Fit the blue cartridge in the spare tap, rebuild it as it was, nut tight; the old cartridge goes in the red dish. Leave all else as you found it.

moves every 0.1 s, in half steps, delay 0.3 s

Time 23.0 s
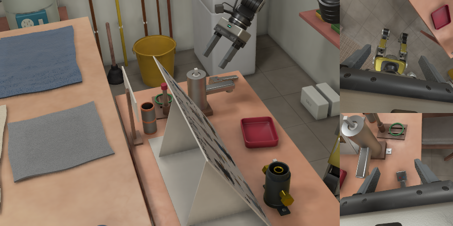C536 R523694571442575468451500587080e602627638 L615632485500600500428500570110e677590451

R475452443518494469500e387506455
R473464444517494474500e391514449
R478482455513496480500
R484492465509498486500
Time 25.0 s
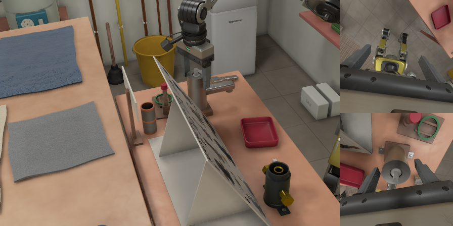C536 R509693542500600500440500580080e551621598 L615632485500600500428500570110e677590451

R501500502500500500460
R501500502500500500490
R500500500500500500490
R500500500500500500490
hold
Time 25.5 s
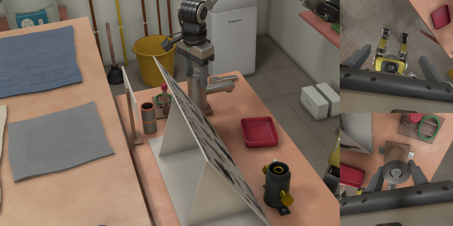C536 R510693542500600500440500580055e551621598 L615632485500600500428500570110e677590451

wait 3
R501476502
R501452502
R500432500
R500436504
R494438524
R488444552
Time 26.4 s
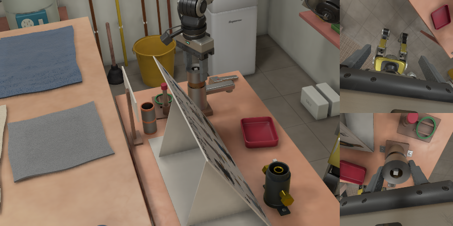C536 R510687542500600500440500580055e552620599 L615632485500600500428500570110e677590451

R482476578
R481516592
R481554587
R484578573e508568546
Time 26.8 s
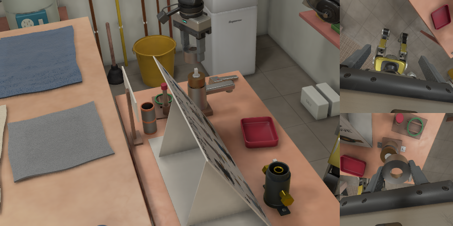C536 R508675549500600499440500580055e555618602 L615632485500600500428500570110e677590451

R489596554e505562535
R492604540e505548524
R495606526
R496602517
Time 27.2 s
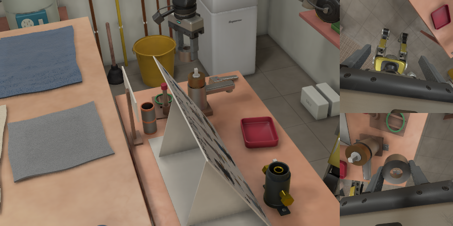C536 R504687566500600499440501580055e557631614 L615632485500600500428500570110e677591451

R497586510
R500568504
R500546500
R500532500
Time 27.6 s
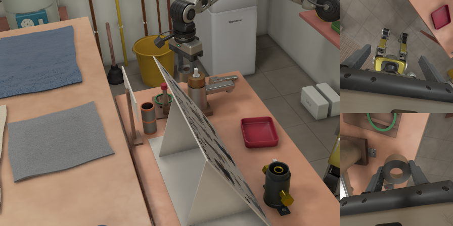C536 R503709571500600500440501580055e557640617 L615632485500600500428500570110e677591451

hold
R500504500
hold
hold
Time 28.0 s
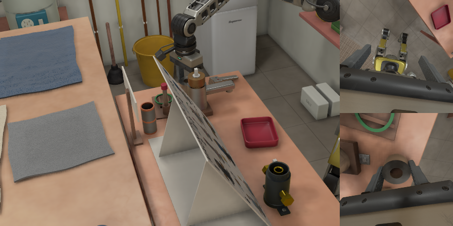C536 R503718572500600500440500580055e556645617 L615632485500600500428500570110e677591451

R500500500
hold
hold
hold
R500500500500500500525
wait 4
